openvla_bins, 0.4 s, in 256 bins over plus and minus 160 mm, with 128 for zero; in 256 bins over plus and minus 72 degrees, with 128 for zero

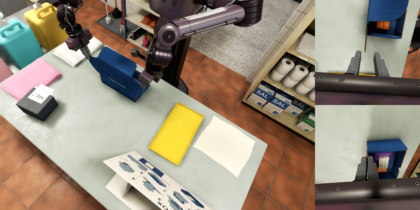R -335 -236 957, 16 61 77, 52 -72 46, 2. L -53 -97 854, -30 35 89, 52 -72 46, 26. Base. Camera 1749, 9 -52 -85

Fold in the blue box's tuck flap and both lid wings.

129 129 128 128 128 128 0 129 128 128 128 128 128 61 128 128 128
